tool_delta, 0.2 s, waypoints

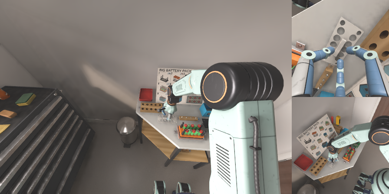R 166 636 413, -1 100 0, 9 0 100, 32, tips 0 -24 146, 21 12 146, -21 12 146. Base. Camera 682, 0 72 69, 100 0 0

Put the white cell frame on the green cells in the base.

R500500520500500500501t500500500i500500500m500500500
